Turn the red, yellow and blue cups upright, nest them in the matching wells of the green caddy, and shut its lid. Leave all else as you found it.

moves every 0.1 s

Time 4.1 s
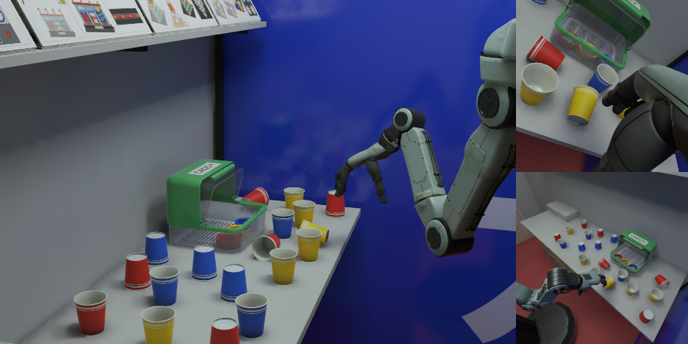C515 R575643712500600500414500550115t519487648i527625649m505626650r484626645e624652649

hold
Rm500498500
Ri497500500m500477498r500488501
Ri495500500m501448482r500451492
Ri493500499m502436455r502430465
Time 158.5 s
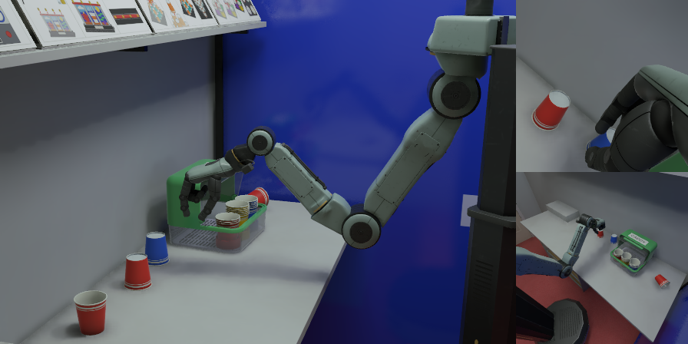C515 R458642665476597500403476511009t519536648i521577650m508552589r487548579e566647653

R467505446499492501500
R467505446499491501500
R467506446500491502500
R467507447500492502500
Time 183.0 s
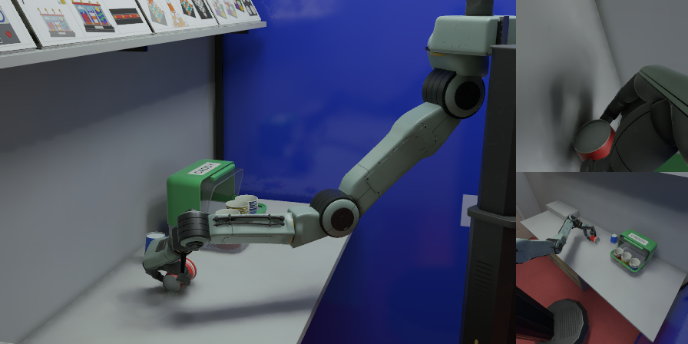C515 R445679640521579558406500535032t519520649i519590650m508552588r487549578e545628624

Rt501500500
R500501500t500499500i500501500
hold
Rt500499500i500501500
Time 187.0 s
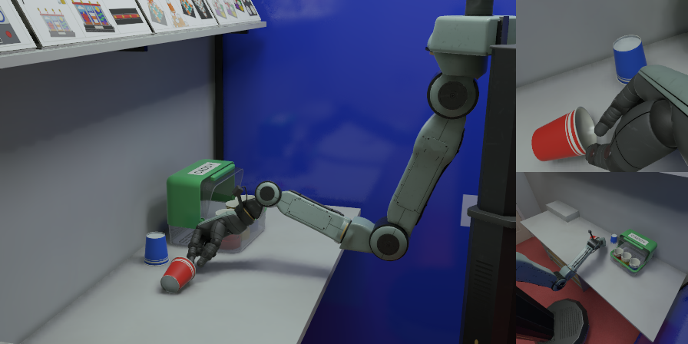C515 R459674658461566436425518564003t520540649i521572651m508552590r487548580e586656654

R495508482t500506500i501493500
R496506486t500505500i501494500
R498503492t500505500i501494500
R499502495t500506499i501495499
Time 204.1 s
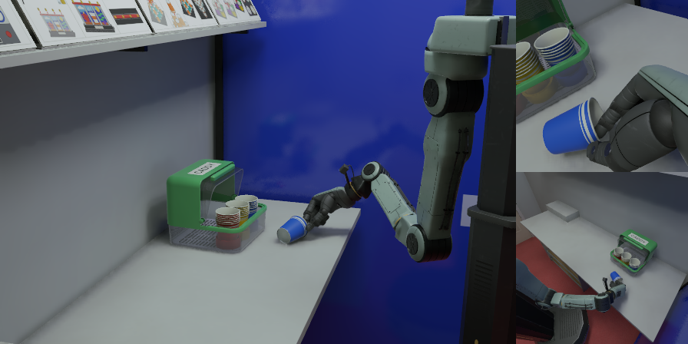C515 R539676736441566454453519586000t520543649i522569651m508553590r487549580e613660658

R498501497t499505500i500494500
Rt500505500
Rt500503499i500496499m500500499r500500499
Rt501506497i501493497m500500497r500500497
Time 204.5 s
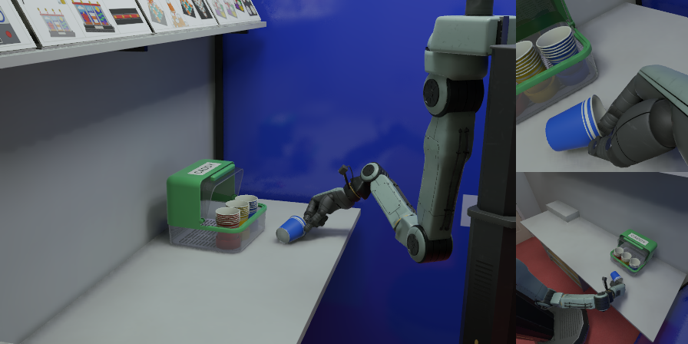C515 R538676735441566454453519586000t519547649i522564651m508553590r487549580e613660657

Rt501509496i502489496m500499496r500500496
Rt501510496m500500496
R500495500m500500496r500500497
R500487500501500500500t501509497m500500496r500500497
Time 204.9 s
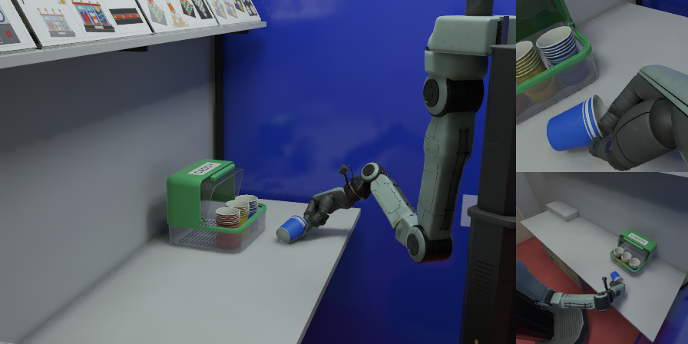C515 R538676735441566454453519586000t519548648i522562650m508552585r487549576e613660658

R498477500506500498500m500500496r500500497
R493467500513501495500m500500496r500501497
R486460501521501492500m500500496r500501497
R479455501527500490500
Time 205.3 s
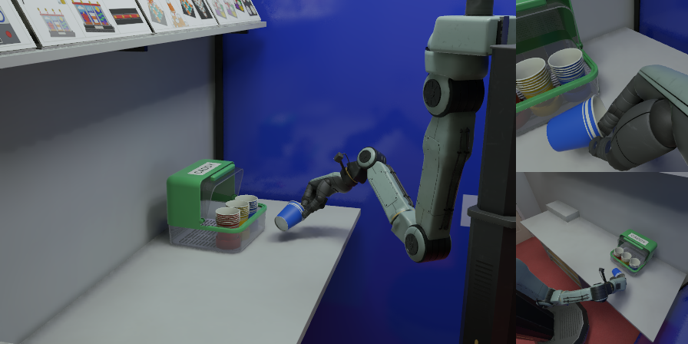C515 R536663736446578468455505589000t519548648i523562650m508552580r487550572e612660658

R473455502529500489500m500501497r500501497
R470459503530501488500
R469465504530501489500
R468470506530501489500m500501499r500501498
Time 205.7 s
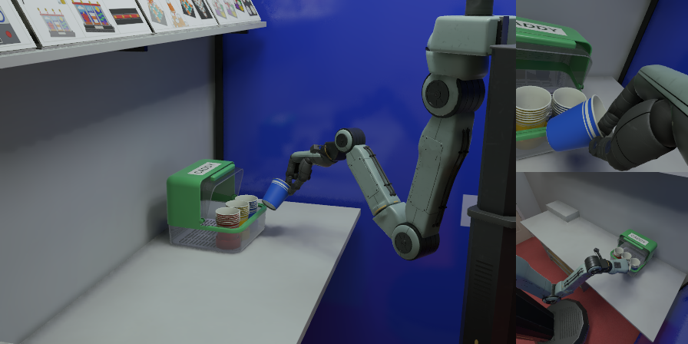C515 R524645739462592508454474585000t519548648i523562650m508553577r487551569e604659661

R468478507530501489500
R468486508530500489500
R469494509529500490500
R473502509525501491500
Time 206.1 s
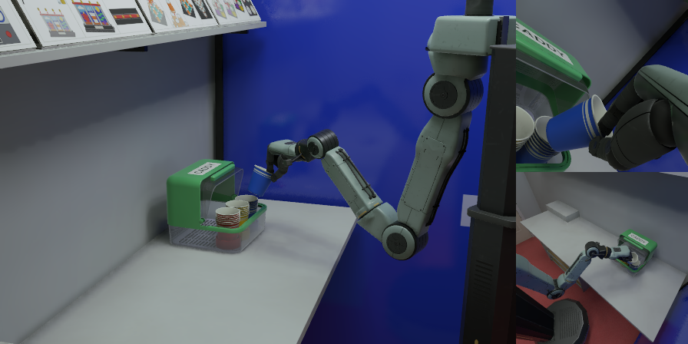C515 R510638745478585548448448568000t519548648i523562650m508554576r486552567e597658660

R478507508519501493500
R483508506513500496500
R488507504508499498500
hold
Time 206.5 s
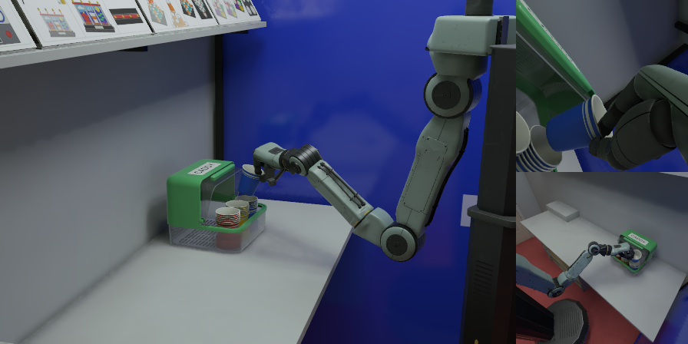C515 R503640748485574565443439556000t519548648i523562650m508554576r486552567e596658658

R500502501501500500500
hold
hold
R501506501501500501500
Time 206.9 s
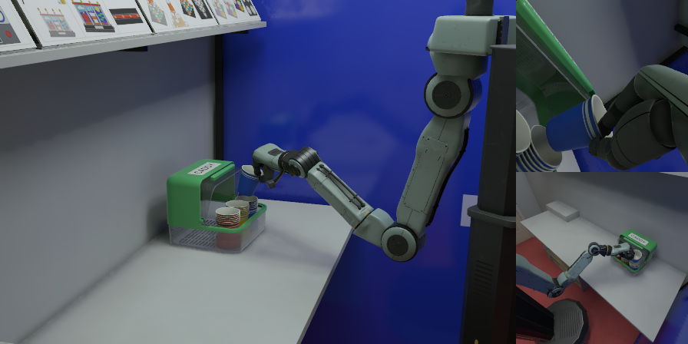C515 R503640748485574566443439555000t519548648i523562650m508554576r486552567e596658658

R501512501
R500517501500500498500
R497518501498500494500
R492516503496500488500
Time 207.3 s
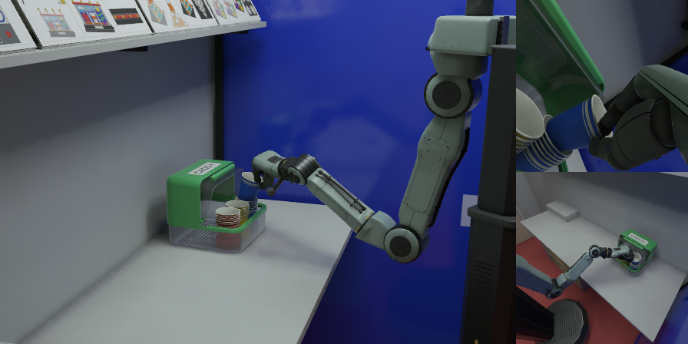C515 R502647749488574566441441556000t519548648i523562650m508554576r486552567e597658657

R488512504494500482500
R487512504493500481500
R489514503494500484500
R494514502497500491500
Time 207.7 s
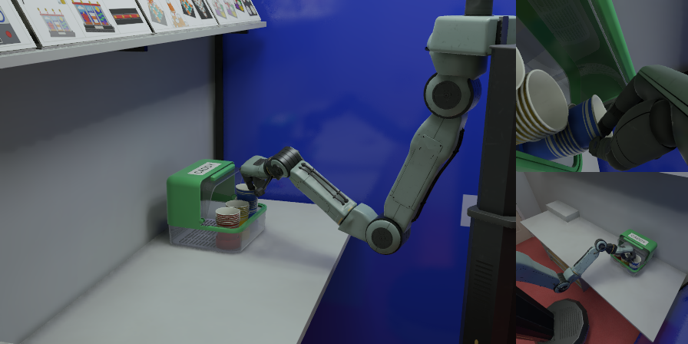C515 R498653750508581559429463560000t519548648i523562650m508554576r486552567e586654663

R499511500499500497500
R501506500
R500502500
hold
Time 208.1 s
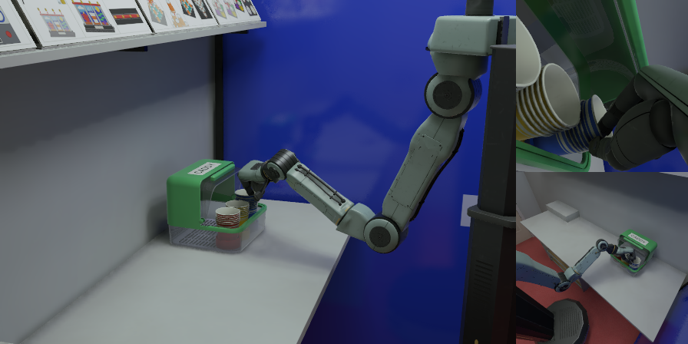C515 R498656750510581558428466560000t519548648i523562650m508554576r486552567e585654663

hold
Rt501506498i501493497
R501501500t500502499i500498499
Rt500499500i500501500
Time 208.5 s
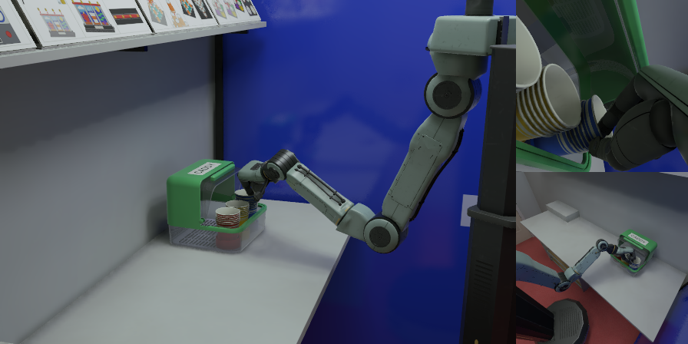C515 R498657750510581558428466560000t519548648i522562650m508554576r486552567e585654663

R500500501
R499499501t500499500i500501500
R499499501
R499498501t501497500i500503500
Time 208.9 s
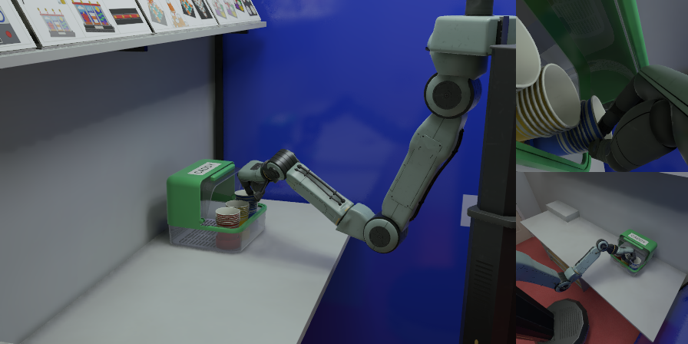C515 R498656751510581558428466560000t519546648i522564650m508554576r486552567e585654663

R498496500t501492500i499508500m500499503r500499503
R497486498t500488500i498511500m500499504r500499506
R498476495499499500500t500489500i498512500m500499509r500499507
R501470492495495502500t500494500m500500506r500499507
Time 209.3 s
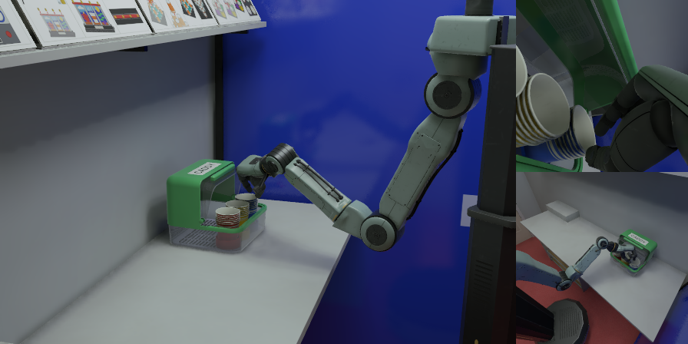C515 R497651750510581558428466560010t519535648i521575650m508553581r487550573e583653664

R503467490490490504500m500501505r500499506
R499464489486486505500m500500503r500498505
R493462488483484506500m500500503
R482463489482483507500
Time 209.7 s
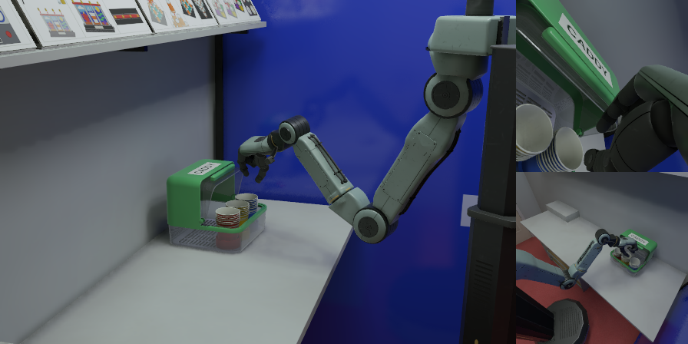C515 R496638745496589545420470553014t520533648i520579650m508553586r487548579e578649672

R472468491483482507500m500500502
R470478495484483506500
R472488498486486505500m500499502
R478497501490490504500
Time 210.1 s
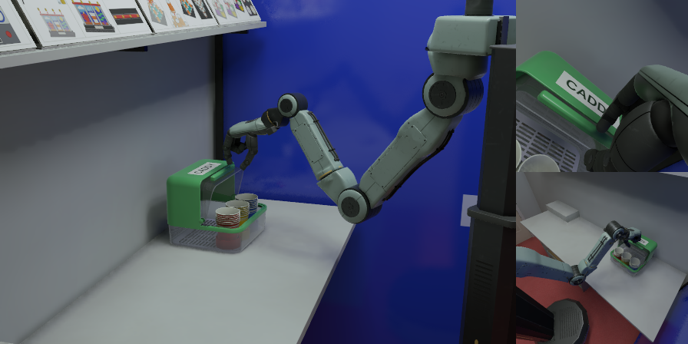C515 R484627740479596520412473538014t520533648i520579650m508553589r487548580e570640685

R485503502493494503500
R492504501496497502500
hold
hold
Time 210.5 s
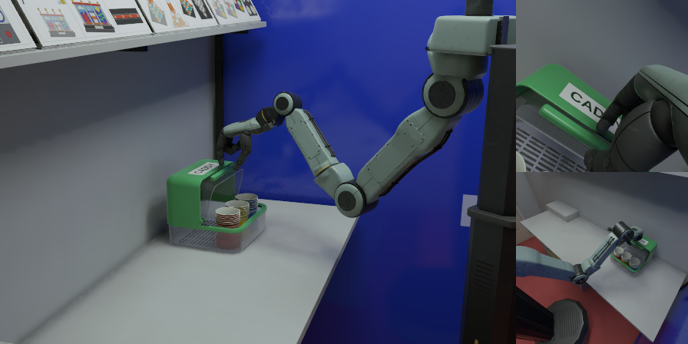C515 R478627740475596510409473533014t520533648i520579650m508552590r487548580e569638688

R500500500500500501500
hold
R500501501
R498504501
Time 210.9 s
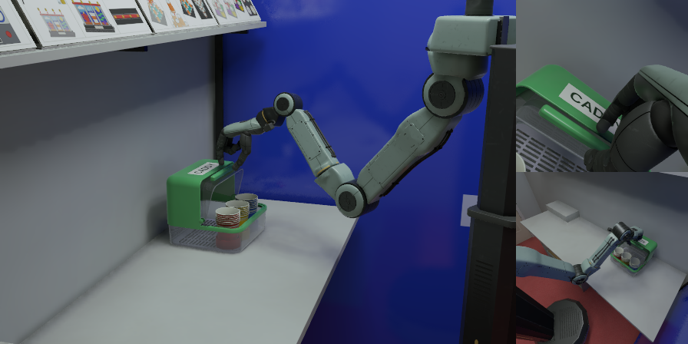C515 R478627741474596510410472533014t520533648i520579650m508552590r487548580e569638688

R496508501499500499500
R497509500
R499507500
R503505499501500501500
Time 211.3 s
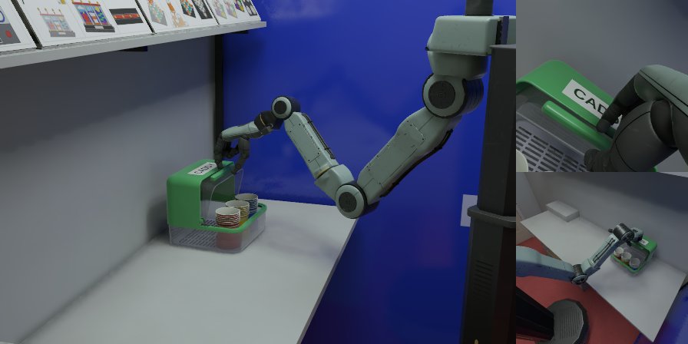C515 R477630741475596509409474533014t520533648i520579650m508552590r487548580e569639687

R507505498501500502500
R511507496501501503500
R515509495501501504500
R519513494502500506500
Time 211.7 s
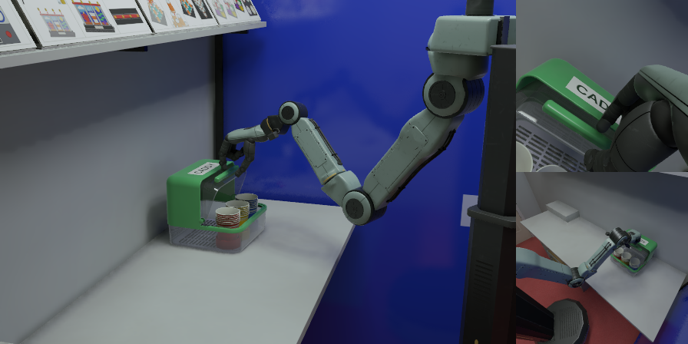C515 R481632739470595511411468533014t520533648i520579650m508552590r487548580e575643684

R523516492502499507500
R524518492503500508500
R524515492503500509500
R523517491503500509500
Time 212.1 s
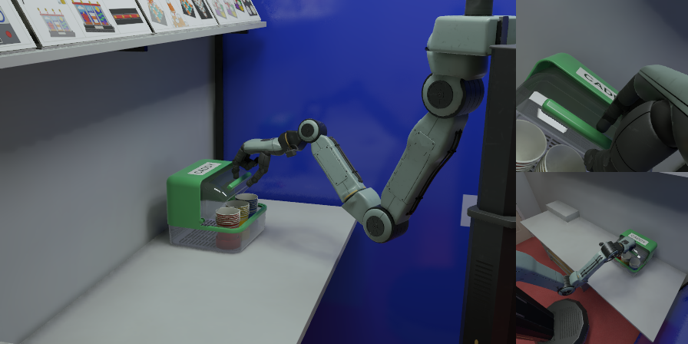C515 R491638736459590515416456531014t520533648i520579650m508552590r487548580e589653674

R521519492503500509500
R519522493503500509500
R518524494503500508500
R515525494503500508500
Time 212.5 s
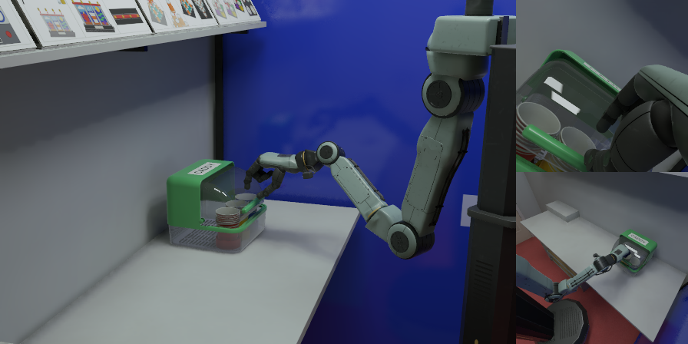C515 R499647733447583520422444528014t520533648i520579650m508552590r487548580e603659661

R513526495503500509500
R510524497502500508500
R507520498502500506500
R504515499502500505500
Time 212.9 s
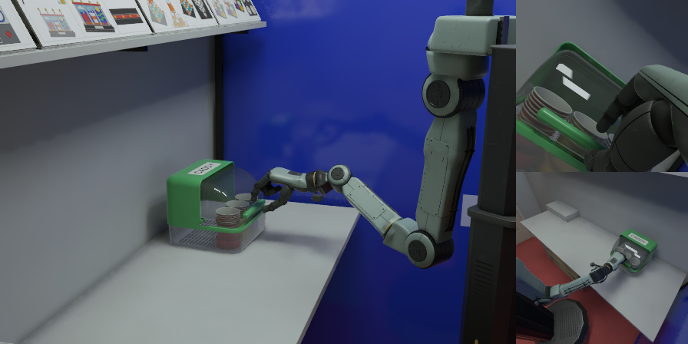C515 R503657731438575523430434526014t520533648i520579650m508552590r487548580e612660651

R502512499501500503500
R501508499500500502500
R501505499
hold
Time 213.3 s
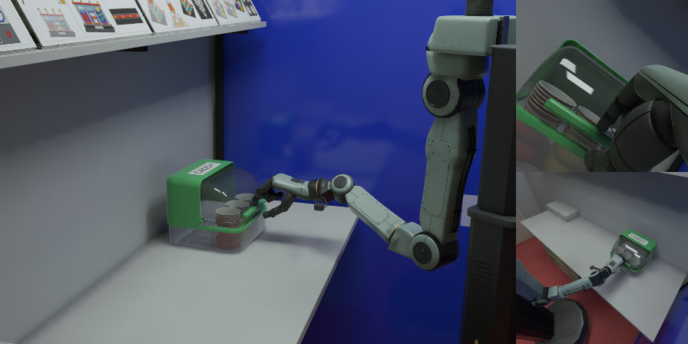C515 R504660731435572524432431525015t520533648i520580650m508552590r487548580e614661649

R500502500500500500500
Ri501497500
hold
R500501500t500498501i500499500
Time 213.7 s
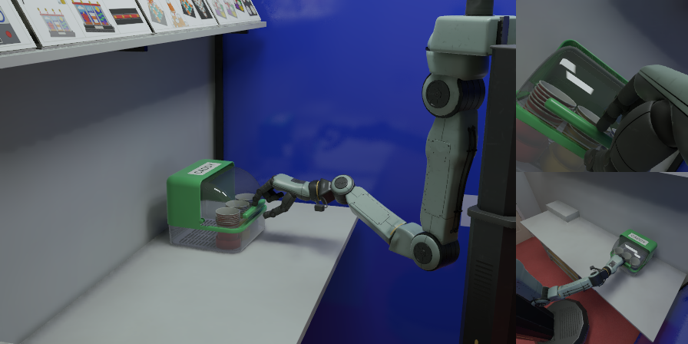C515 R504660731435572524433430525015t520533648i521581651m508552590r487548580e614661648

R507495497t500494500i499503499
R516487494t500491500i499508499
R528479490t500490500i499511499
R539474486t500489500i499512500
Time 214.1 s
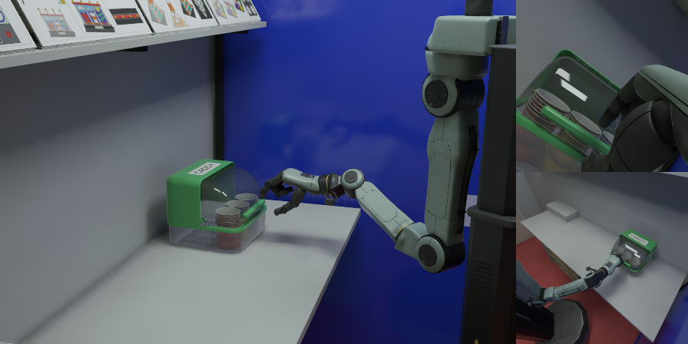C515 R513654727435572524432431525029t519523649i520590650m508552590r487548580e617661645

R541474486i500508500
R536477487
R528482490
R520487493
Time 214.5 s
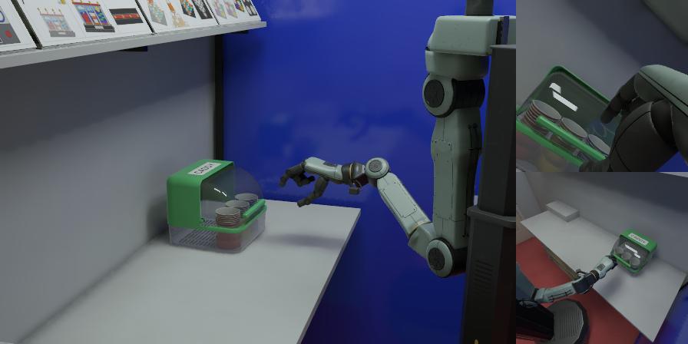C515 R528644722435572524433431525038t519517648i520596650m508552590r487548580e622660636

R511493496
hold
R500500500
hold
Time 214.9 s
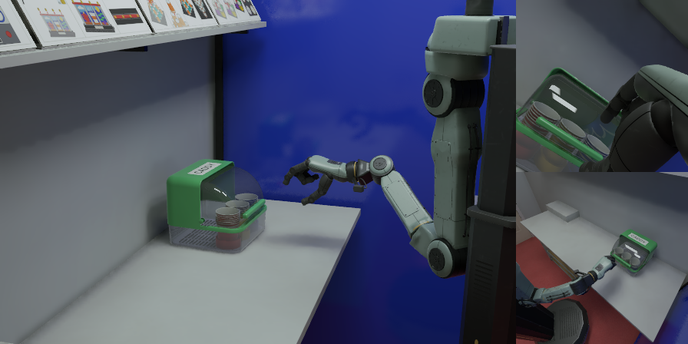C515 R529643721435572524432431525038t519517648i520596650m508552590r487548580e622660635

hold
hold
hold
hold
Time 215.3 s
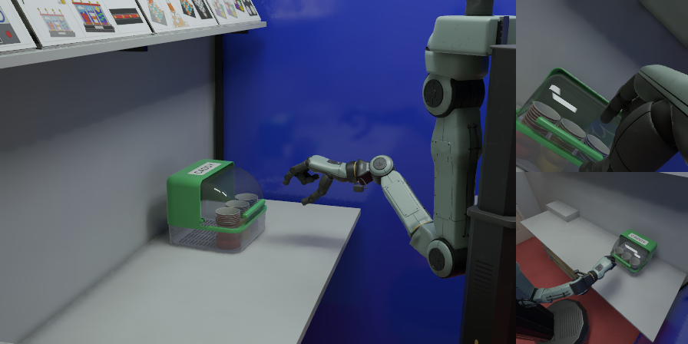C515 R529643721435572524432431525038t519517648i520596650m508552590r487548580e622660635

hold
hold
hold
hold
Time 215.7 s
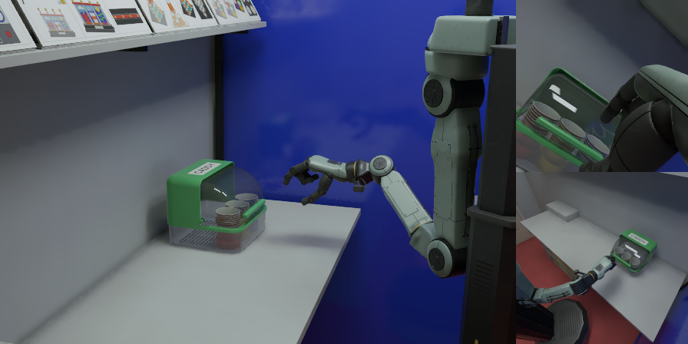C515 R529643721435572524432431525038t519517648i520596650m508552590r487548580e622660635

done
